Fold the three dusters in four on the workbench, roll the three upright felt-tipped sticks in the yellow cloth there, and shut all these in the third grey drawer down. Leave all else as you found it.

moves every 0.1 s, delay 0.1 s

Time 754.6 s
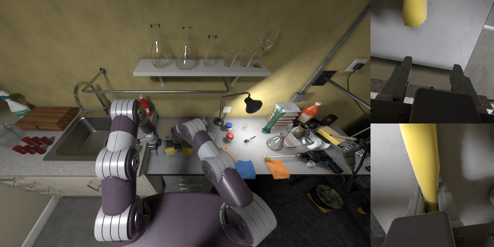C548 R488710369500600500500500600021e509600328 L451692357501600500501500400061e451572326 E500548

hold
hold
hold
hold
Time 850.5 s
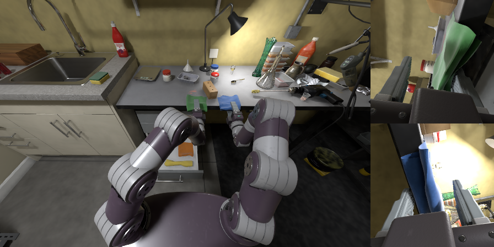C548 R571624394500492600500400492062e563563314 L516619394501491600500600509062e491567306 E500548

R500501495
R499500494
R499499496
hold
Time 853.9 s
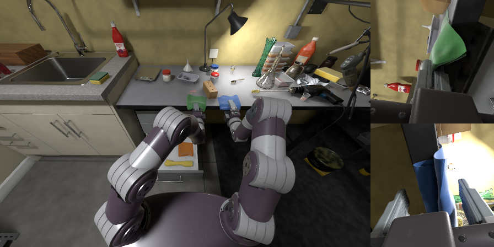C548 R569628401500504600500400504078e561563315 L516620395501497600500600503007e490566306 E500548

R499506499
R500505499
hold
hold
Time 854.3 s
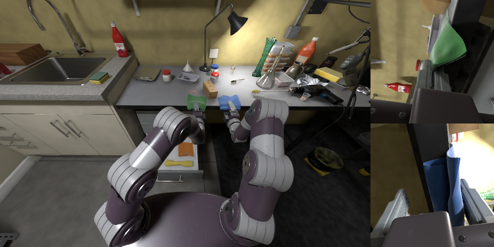C548 R569631401500504600500400504078e561565317 L516620395501497600500600503007e490566306 E500548

hold
R499500499
R499502499
hold
hold
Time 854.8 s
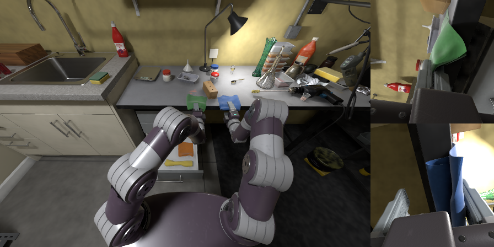C548 R569632401500504600500400504078e562566318 L516620395501497600500600503007e490566306 E500548

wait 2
R499500499
R499501500
hold
R499500499
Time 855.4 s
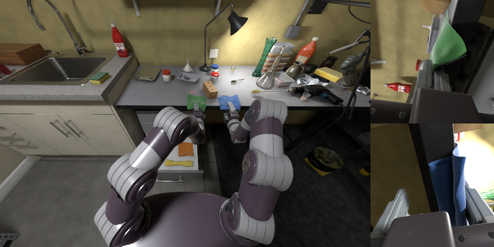C548 R569632401500504600500400504078e562566318 L516620395501497600500600503007e490566306 E500548

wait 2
R499500501
R499500502
R499500503
R499500504
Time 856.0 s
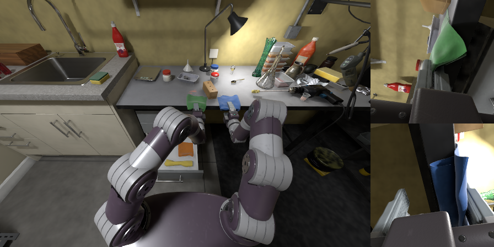C548 R569632402500504600500400504078e562567318 L516620395501497600500600503007e490566306 E500548

R499500505
R499500505
R499500503
R499500501
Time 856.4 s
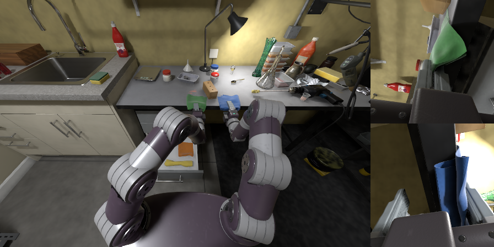C548 R569632404500503600500400503078e561567319 L516620395501497600500600503007e490566306 E500548

hold
hold
R500494499
R500489498
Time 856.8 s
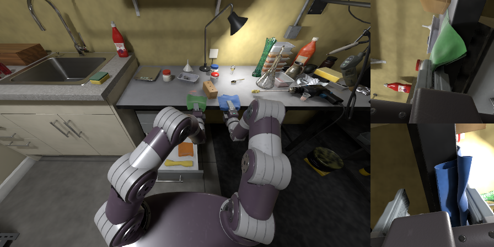C548 R569632404500504600500400504078e561567319 L516620395501497600500600503007e490566306 E500548

R499487492
R499489486
R499492482502500500500 L499499499
R499495480504500500496
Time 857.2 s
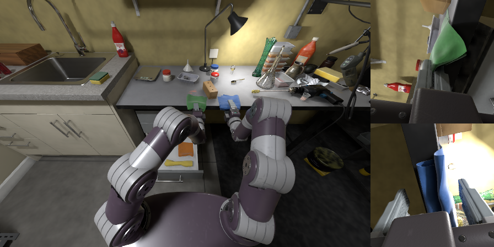C548 R569628400500504600500400504078e561563316 L516620395501497600500600503007e490566306 E500548

R500495484506500500500
R500496488507500500494
R500495493506500500500
R499494497
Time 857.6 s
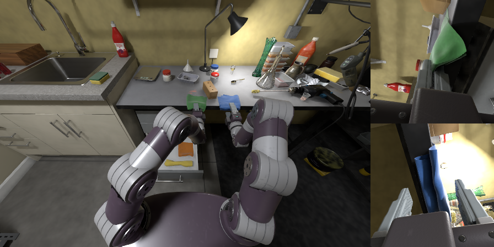C548 R569626394501496600500400496068e562563315 L516621395501497600500600503007e490566306 E500548

R499495499502500500500
hold
hold
hold
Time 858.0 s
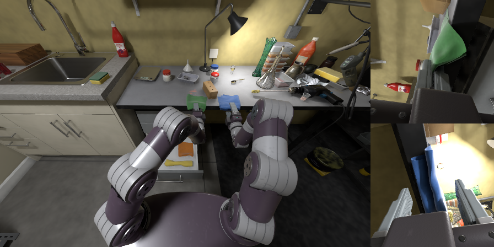C548 R569625393501493600500400493068e562564315 L516621395501497600500600503007e490566306 E500548

R499495500
R499491500
R499490499
R499492499
R499495499
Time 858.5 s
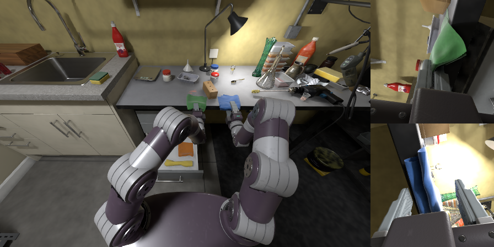C548 R569622394501493600500400493068e562562313 L516620395501497600500600503007e490566306 E500548

hold
hold
hold
R500496499
R500494499
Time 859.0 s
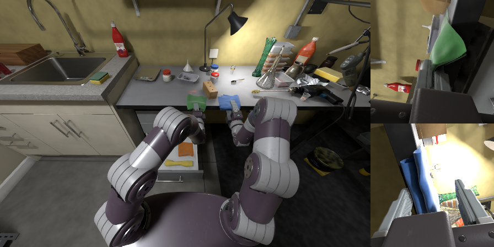C548 R569621393501493600500400493068e561561313 L516621395501497600500600503007e490566306 E500548

R499494498
R499494497
R499494496
R499493496
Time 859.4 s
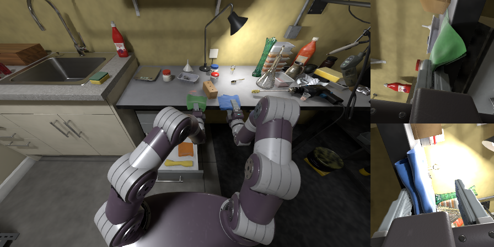C548 R569619393501493600500400493068e561559311 L516621395501497600500600503007e490566306 E500548

R499492497
R499492498
R499494499
hold
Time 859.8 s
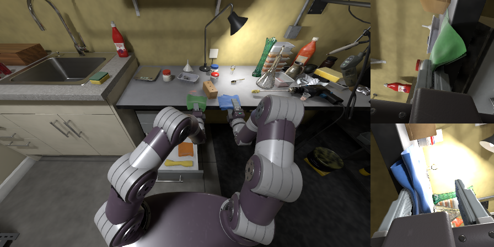C548 R569617392501493600500400493068e561557309 L516621395501497600500600503007e490566306 E500548

hold
hold
R499499502498500500482
R499499504496500500464
R499498503495500500500
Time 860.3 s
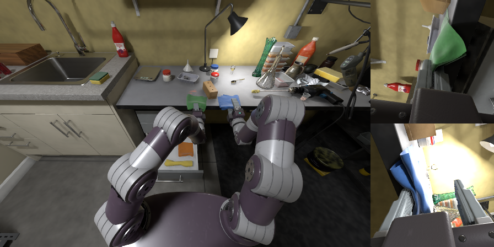C548 R569616392501494600500400494051e561556309 L516621395501497600500600503007e490566306 E500548

R499499502496500500500
hold
R500499500499500500500
hold
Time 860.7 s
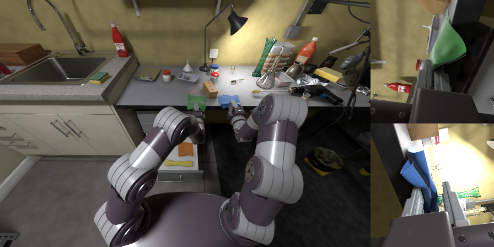C548 R569616394501500600500400500032e560554307 L516620395501497600500600503007e490566306 E500548

R499498499500500500492
hold
R499499500
hold
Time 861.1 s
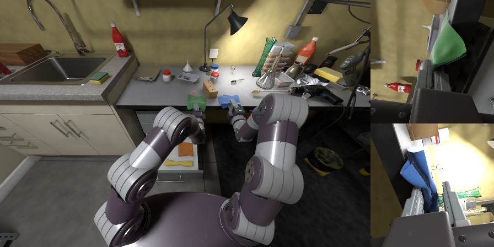C548 R569616394501500600500400500032e560554307 L516621395501497600500600503007e490566306 E500548

hold
hold
hold
hold
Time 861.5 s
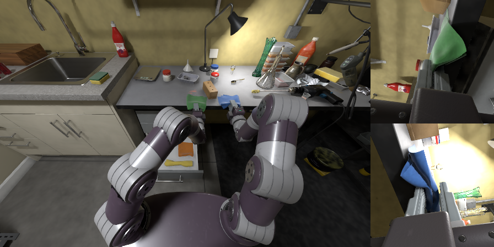C548 R569616394501500600500400500024e560554307 L516621395501497600500600503007e490566306 E500548

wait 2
R499499501
R499499504
R499499505
R499499503
R499498501
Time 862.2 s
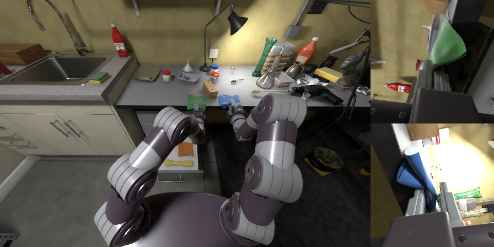C548 R569616396501500600500400500024e560555308 L516621395501497600500600503007e490566306 E500548

hold
hold
R500499499500500500486
hold
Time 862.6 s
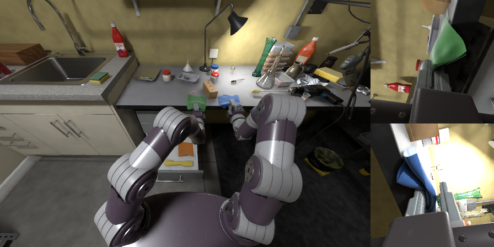C548 R569616396501500600500400500024e560555308 L516621395501497600500600503007e490566306 E500548

hold
hold
R499498499500500500495
R499498499500500500495
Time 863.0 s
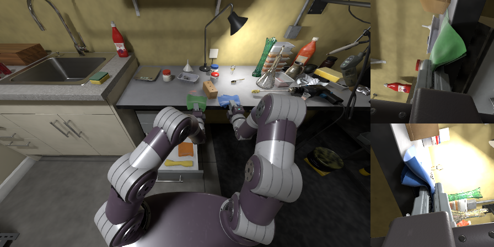C548 R569616396501500600500400500010e560555308 L516621395501497600500600503007e490566306 E500548

R499499499
hold
hold
R499499499500500499490
hold
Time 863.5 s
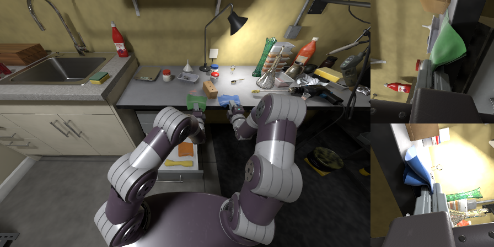C548 R569616396501500600500400500005e560555308 L516621395501497600500600503007e490566306 E500548

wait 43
R499498499
R499496499499500500500 L499497499499500499500
R499494499 L499495498498500499500
R499492498497500500500 L499492497497500500500
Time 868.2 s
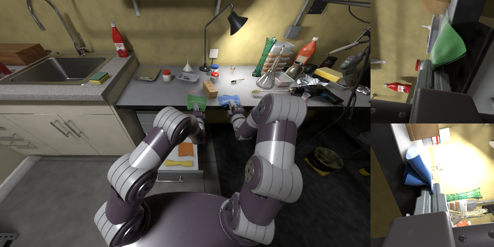C548 R569616396501501600500400501005e559554307 L516620395501497600500600503007e490566306 E500548

R499489498496500500500 L499491497495500500500
R499486497495500500500 L498489497494500500500
R499486497495500500500 L498488497493500500500
R500487498495500500500 L498488497494500500500
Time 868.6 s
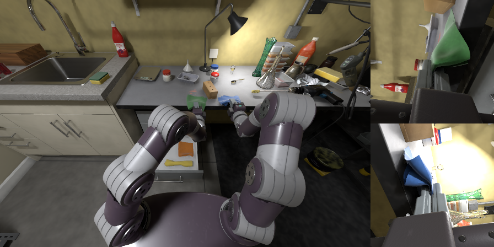C548 R569612396500506600500400506005e558550302 L516617394501504600500600496007e488560303 E500548

R500488498496500500500 L499490497495500500500
R499491498496500500500 L499492497495500500500
R499493498 L499494498
R499496499499500500500 L499496499498500500500
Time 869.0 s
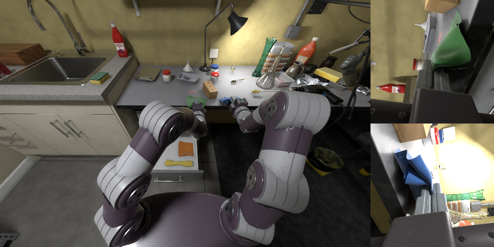C548 R569607395500513599500401513005e557545297 L516613393501513599500599487006e485555299 E500548

hold
L499499499
hold
hold
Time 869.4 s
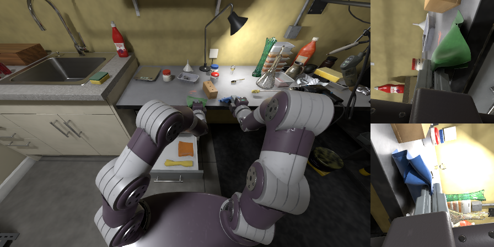C548 R569607395500514599500401514005e556545296 L515612393501514599500599486006e484554298 E500548

hold
hold
L499499500
hold
hold
L499499499
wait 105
L498500491497500500500
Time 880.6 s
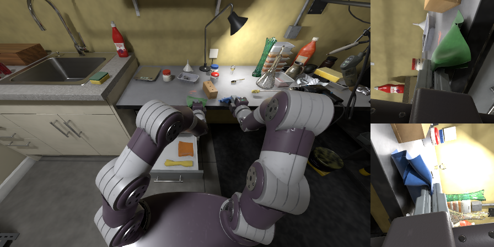C548 R569607395500514599500401514006e556545296 L515612393501514599500599486006e484554299 E500548

L498501481494500500500
L496502472491500499500
L494505466488500499500
L491506465486500500500
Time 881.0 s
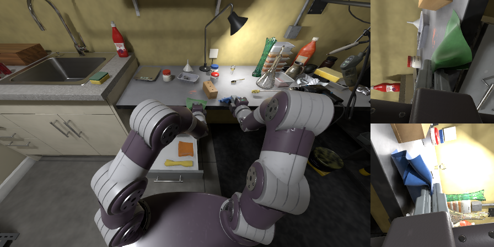C548 R569607395500514599500401514006e556545296 L515613386501522597500597478006e482550293 E500548

L488508468485500500500
L485512473486500500500
L481516479488500500500
L475521483488500500500
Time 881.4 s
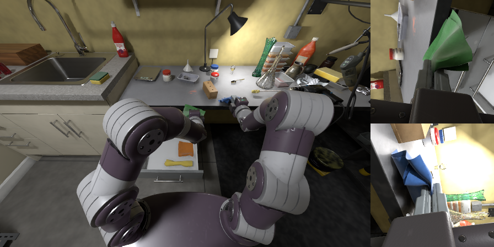C548 R569607395500514599500401514006e557545296 L510617372502541591500591459006e476543285 E500548

L470527485489500500500
L467530487490500501500
L467531489491499501500
L468530493493499500500
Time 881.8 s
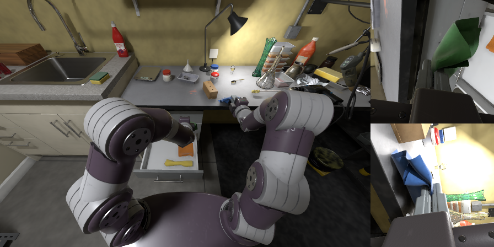C548 R569607395500514599500401514006e557545296 L498628366502555583499583445006e471542284 E500548

L468528496494499500500
L469527499495499500500
L470526501496500500500
L470526502496500500500
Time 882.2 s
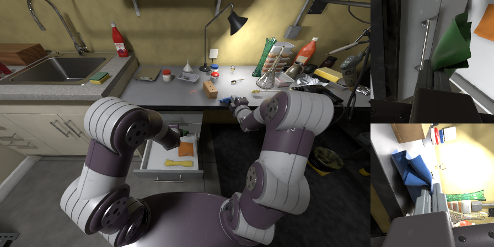C548 R569607395500514599500401514006e557545296 L484641365501563578500578437006e468545289 E500548

L470525503496500500500
L471526504497500500500
L471526504497500500500
L471526505
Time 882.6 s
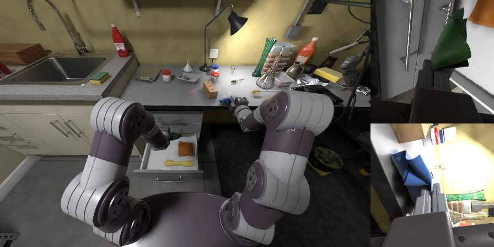C548 R569607395500514599500401514006e557545296 L471653366501568574500574432006e463550298 E500548

L471526506498500501500
L472527506498499501500
L472527506498499500500
L470527507498500500500
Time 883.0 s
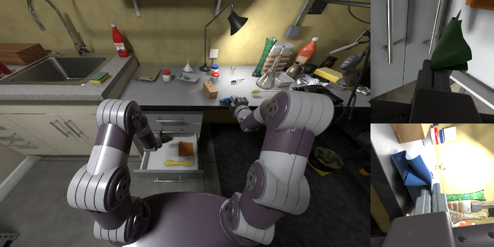C548 R569607395500514599500401514006e557545296 L459665369501570571499571430006e456559308 E500548

L469528508
L471529509499499500500
L475529511499499500500
L482528513
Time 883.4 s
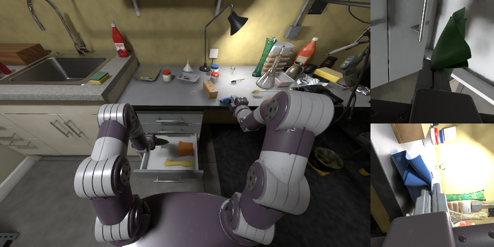C548 R569607395500514599500401514006e557545296 L446679373502572569500569428006e446569317 E500548

L489527515501500501500
L495526521506500501500
L498525526512500501500
L500521528514500501500
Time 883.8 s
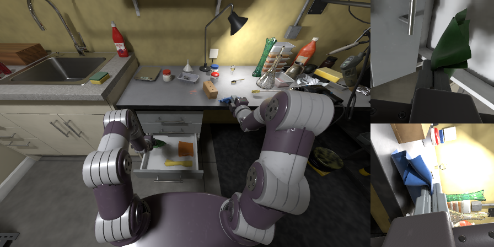C548 R569607395500514599500401514006e557545296 L441691380501570571500571430006e442583324 E500548

L501516526513499500500
L501510521511499500500
L501506515509500500500
L501502508
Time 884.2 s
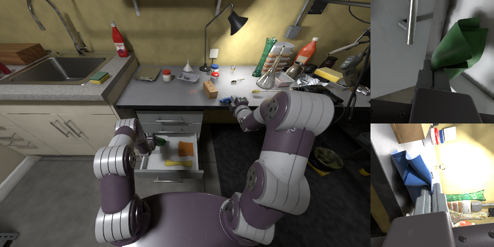C548 R569607395500514599500401514006e557545296 L441700391501557582500582443006e442599329 E500548

L500499503
L500498501501500501500
hold
hold
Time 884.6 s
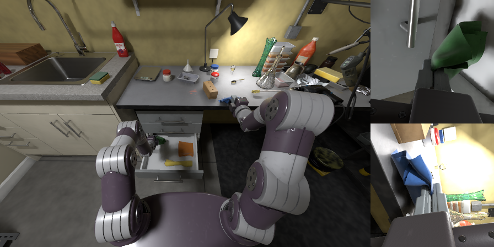C548 R569607395500514599500401514006e557545296 L441700394501553585500585447006e442602329 E500548

hold
hold
L501499499
hold
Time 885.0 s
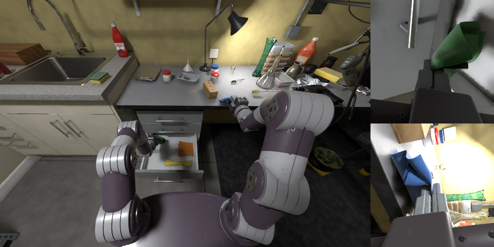C548 R569607395500514599500401514006e557545296 L441700394501553585499585447006e442602329 E500548

hold
L500499500
hold
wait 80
L500503499
